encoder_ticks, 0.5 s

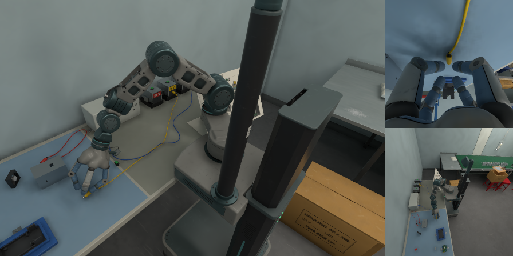R joints 35 -97 47 94 -21 9 -73, 346 443 47, -9 58 -81, -78 46 42, 29, tips 0 -24 157, 23 0 157, 0 24 158, -24 0 158. Torso joints 590. Base. Camera -248 555 735, 51 -59 -63, -73 -68 5
2441,948,2584,3113,1810,2146,1221,29,0,-24,157,23,0,157,0,24,158,-24,0,158,590,0,0,2048

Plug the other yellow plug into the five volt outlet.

2433,956,2622,3108,1809,2116,1206,29,0,-24,158,23,0,158,0,24,157,-24,0,158,590,0,0,2048
